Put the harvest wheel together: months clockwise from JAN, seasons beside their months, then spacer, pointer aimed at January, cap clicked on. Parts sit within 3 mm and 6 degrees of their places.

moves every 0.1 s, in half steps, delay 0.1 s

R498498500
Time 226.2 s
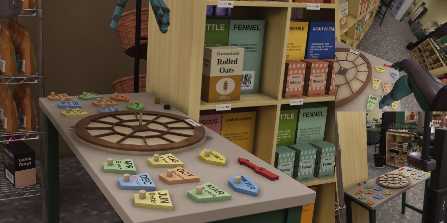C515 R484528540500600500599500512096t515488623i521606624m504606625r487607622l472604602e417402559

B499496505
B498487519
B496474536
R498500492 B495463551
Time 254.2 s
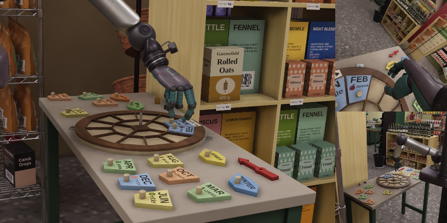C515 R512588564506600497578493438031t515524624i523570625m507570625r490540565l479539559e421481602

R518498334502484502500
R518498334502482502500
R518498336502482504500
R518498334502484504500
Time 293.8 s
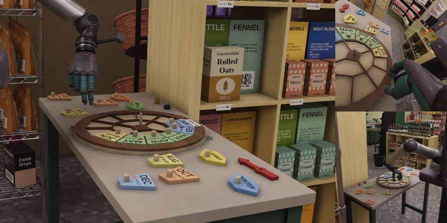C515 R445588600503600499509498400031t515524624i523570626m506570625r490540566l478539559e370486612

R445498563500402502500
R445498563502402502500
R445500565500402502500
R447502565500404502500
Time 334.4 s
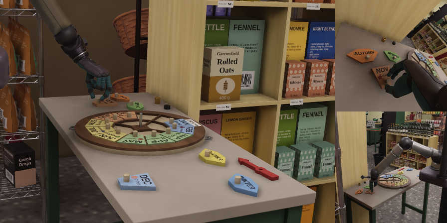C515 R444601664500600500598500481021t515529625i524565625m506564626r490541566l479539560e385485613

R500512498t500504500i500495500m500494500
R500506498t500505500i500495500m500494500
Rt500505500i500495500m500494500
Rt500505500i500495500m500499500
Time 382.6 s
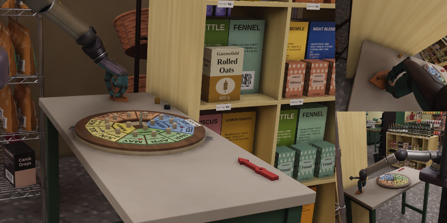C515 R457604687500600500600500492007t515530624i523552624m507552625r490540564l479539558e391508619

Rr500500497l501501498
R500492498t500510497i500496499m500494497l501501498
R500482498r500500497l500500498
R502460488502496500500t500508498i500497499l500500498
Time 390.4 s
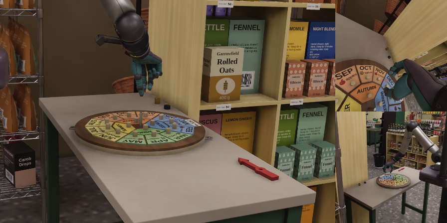C515 R486580606513599509525488596040t515519624i523574626m506574625r490540566l478540559e430458574

R498516536498512490500e537498442
R488510536494510494500e537498438
R478502536492508498500e535496436
R468494536490506504500e531496434
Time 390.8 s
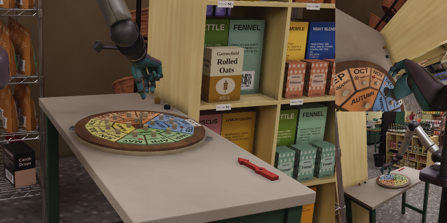C515 R487584612520598507531487594040t515519624i523574626m506574625r490540566l478540559e436457565

R458488535490502508500e527498434
R448480535492496512500e525498434
R442470535492492514500e521498434
R436462533494488516500
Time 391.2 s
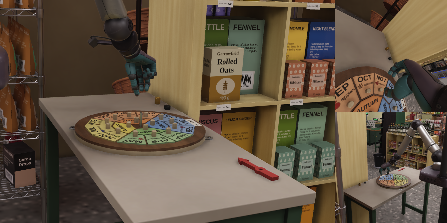C515 R480582619516599501532494594040t515519624i523574626m506574625r490540566l478540559e441456552

R436458531496486518500
R436456527498484518500
R442456525500484516500e511502452
R450458521500484512500
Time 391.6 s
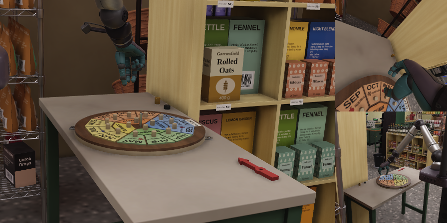C515 R469575624506600499525499597040t515519624i523574626m506574625r490540566l479540559e443456542

R458464517502486510500
R468472510502490508500
R480482504502494506500
hold
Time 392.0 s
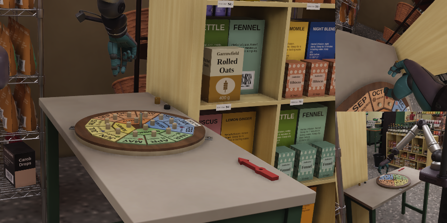C515 R463570627501600500518500598040t515519624i523574626m506574625r490540566l479540559e444456538

hold
hold
hold
R498498498
R498496498e494502500
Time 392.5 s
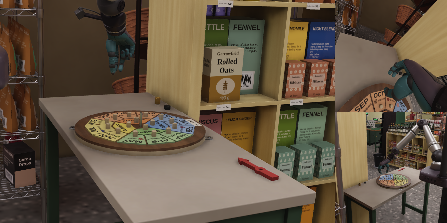C515 R462569627500600500518500598040t515519624i523574626m506574625r490540566l479540559e444456538

Re490506496
Re488512492
Re486518486
Re484524484
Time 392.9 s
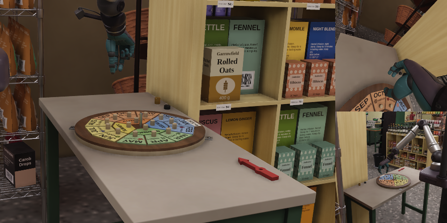C515 R462569627500600500518500598040t515519624i523574626m506574625r490540566l478540559e443457537

Re482528482
Re480532480
Re478534478
Re478536480
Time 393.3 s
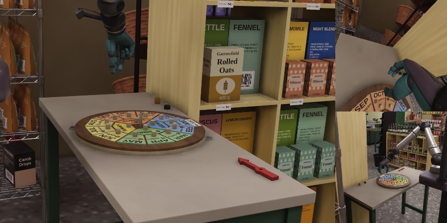C515 R462569627500600500518500598040t515519624i523574626m506574625r490540566l479540559e440461534

Re478536480
Re478536482
Re478538482
Re478538484
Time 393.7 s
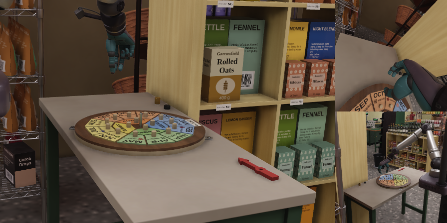C515 R462569627500600500518500598040t515519624i523574626m506574625r490540566l479540559e436467531

Re482534486
Re484530490
R500500498e488524492
Re492520496
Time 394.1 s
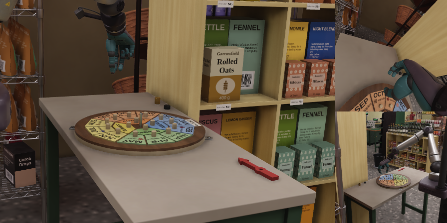C515 R462569627500600500518500598040t515519624i523574626m506574625r490540566l479540559e432473528

hold
hold
hold
hold
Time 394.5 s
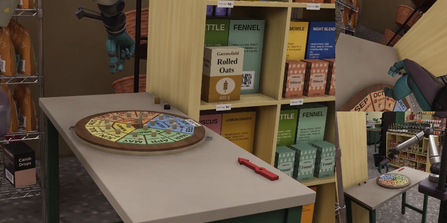C515 R462569627500600500518500598040t515519624i523574626m506574625r490540566l479540559e431474527

R498500500
R494500510
R486500528
R479500550
R471500564
R465500570
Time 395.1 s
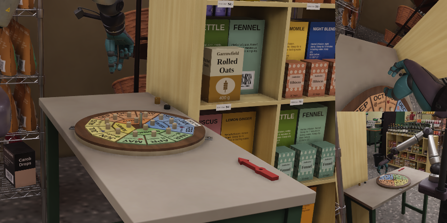C515 R460569632500600500518500598040t515519624i523574626m506574625r490540566l479540559e431474533

R467498562
R475498544
hold
hold
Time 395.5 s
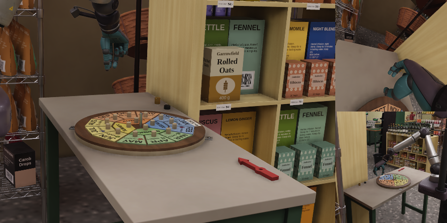C515 R456569641500600500518500598040t515519624i523574626m506574625r490540566l479540559e431474540

hold
hold
B500501499
B501506497
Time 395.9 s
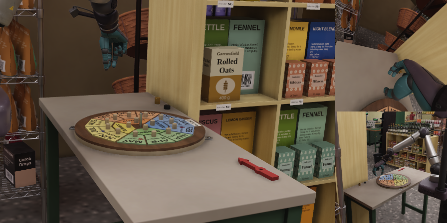C515 R455569642500600500518500598040t515519624i523574626m506574625r490540566l479540559e430474541

B501511494
B501511495
hold
hold
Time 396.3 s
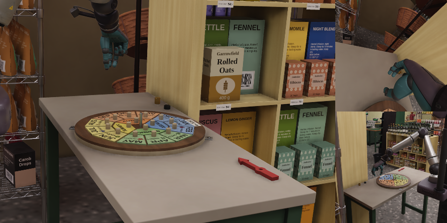C515 R455570645500600500519500598040t515519624i523574626m506574625r490540566l479540559e429474544

hold
hold
hold
hold
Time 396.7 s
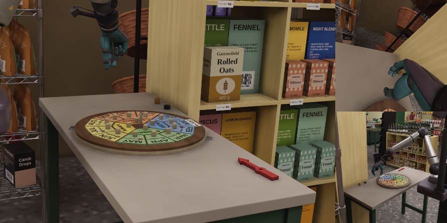C515 R455569645500600500519500598040t515519624i523574626m506574625r490540566l479540559e429474544

hold
R498498498
R494498506
R484498522
R474498536
R472498538
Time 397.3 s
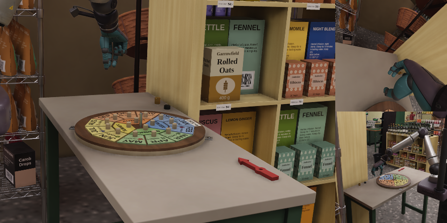C515 R454569646500600500519500598040t515519624i523574626m506574625r490540566l479540559e429474545

R480498526
hold
hold
hold
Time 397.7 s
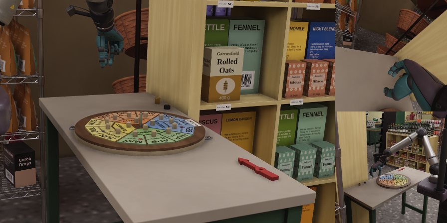C515 R451569651500600500519500598040t515519624i523574626m506574625r490540566l479540559e428474549

R504498500500506500500
R510498506500514502500
R528500518502538502500
R548500529502560504500
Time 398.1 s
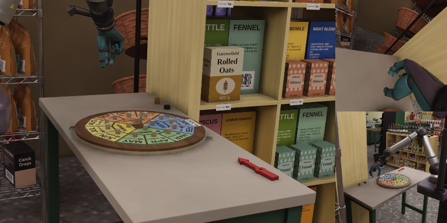C515 R452569652499600500523500597040t515519624i523574626m506574625r490540566l479540559e427474550

R565498541504582504500e429490593
R575496547506594504500e423500609
R579494549508602504500
R581494551510604502500
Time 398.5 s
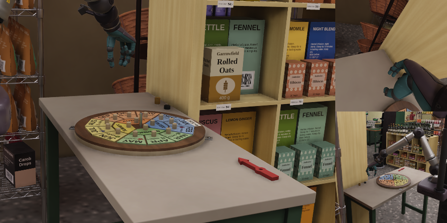C515 R462570659496600502563501577040t515519624i523574626m506574625r490540566l479540559e418472564

R583498551510606500500
R583508553508606498500
R581526553508606496500
R579546553508606496500
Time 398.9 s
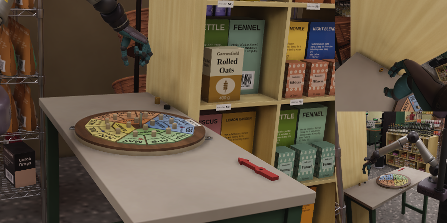C515 R476571668498600509596499529040t515519624i523574626m506574625r490540566l479540559e408478583

R575564551508602496500
R571574547508596494500
R559584541506582494500
R548588533506570494500
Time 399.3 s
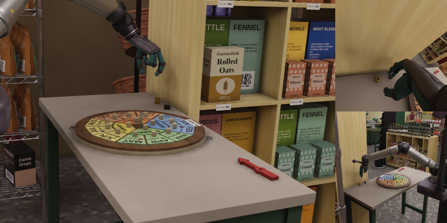C515 R490583677507599512594497467040t515519624i523574626m506574625r490540566l479540559e411506608

R532582522504548496500
R518570512504528498500
R506550504
R502530498
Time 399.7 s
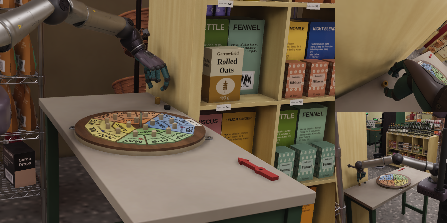C515 R494594681511599511585496448040t515519624i523574626m506574625r490540566l479540559e416524613

R500514498500500500500
hold
hold
hold
